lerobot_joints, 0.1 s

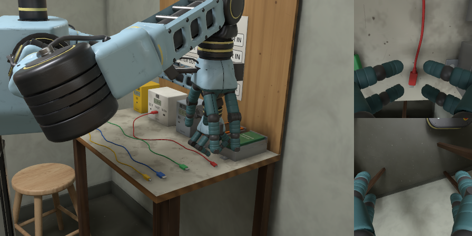R joints 154 85 -131 122 -74 107 128, 353 -353 283, 0 0 -100, 0 100 0, 112, tips 19 -66 131, 19 66 131, -19 66 131, -19 -66 131. L joints 77 18 -93 68 79 -81 -111, 538 86 27, -1 5 -100, 96 29 1, 22, tips 19 19 109, 19 -19 109, -19 -19 109, -19 19 109. Torso joints 670. Base. Camera 102 -947 520, 29 90 -32, 96 -29 2
{"right_j1.pos": 154.0, "right_j2.pos": 85.4, "right_j3.pos": -131.0, "right_j4.pos": 122.5, "right_j5.pos": -73.6, "right_j6.pos": 106.8, "right_j7.pos": 127.8, "right_grip.pos": 100, "right_thumb_x.pos": 18.6, "right_thumb_y.pos": -65.8, "right_thumb_z.pos": 131.2, "right_index_x.pos": 18.6, "right_index_y.pos": 65.7, "right_index_z.pos": 131.2, "right_middle_x.pos": -18.6, "right_middle_y.pos": 65.7, "right_middle_z.pos": 131.2, "right_ring_x.pos": -18.6, "right_ring_y.pos": -65.7, "right_ring_z.pos": 131.2, "left_j1.pos": 76.5, "left_j2.pos": 17.7, "left_j3.pos": -93.2, "left_j4.pos": 68.0, "left_j5.pos": 79.2, "left_j6.pos": -80.8, "left_j7.pos": -111.5, "left_grip.pos": 19, "left_thumb_x.pos": 18.6, "left_thumb_y.pos": 19.2, "left_thumb_z.pos": 109.2, "left_index_x.pos": 18.6, "left_index_y.pos": -18.8, "left_index_z.pos": 109.2, "left_middle_x.pos": -18.6, "left_middle_y.pos": -19.2, "left_middle_z.pos": 109.5, "left_ring_x.pos": -18.6, "left_ring_y.pos": 19.1, "left_ring_z.pos": 109.4, "t1.pos": 669.7, "forward.pos": 0.0, "left.pos": 0.0, "turn_left.pos": 0.0}

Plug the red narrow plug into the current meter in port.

{"right_j1.pos": 154.0, "right_j2.pos": 85.4, "right_j3.pos": -131.0, "right_j4.pos": 122.5, "right_j5.pos": -73.6, "right_j6.pos": 106.8, "right_j7.pos": 127.8, "right_grip.pos": 100, "right_thumb_x.pos": 18.6, "right_thumb_y.pos": -65.8, "right_thumb_z.pos": 131.2, "right_index_x.pos": 18.6, "right_index_y.pos": 65.7, "right_index_z.pos": 131.2, "right_middle_x.pos": -18.6, "right_middle_y.pos": 65.7, "right_middle_z.pos": 131.2, "right_ring_x.pos": -18.6, "right_ring_y.pos": -65.7, "right_ring_z.pos": 131.2, "left_j1.pos": 75.9, "left_j2.pos": 17.2, "left_j3.pos": -93.4, "left_j4.pos": 67.0, "left_j5.pos": 78.9, "left_j6.pos": -80.3, "left_j7.pos": -110.4, "left_grip.pos": 19, "left_thumb_x.pos": 18.6, "left_thumb_y.pos": 19.2, "left_thumb_z.pos": 109.1, "left_index_x.pos": 18.6, "left_index_y.pos": -18.9, "left_index_z.pos": 109.1, "left_middle_x.pos": -18.6, "left_middle_y.pos": -19.9, "left_middle_z.pos": 108.9, "left_ring_x.pos": -18.6, "left_ring_y.pos": 19.5, "left_ring_z.pos": 109.5, "t1.pos": 669.7, "forward.pos": 0.0, "left.pos": 0.0, "turn_left.pos": 0.0}
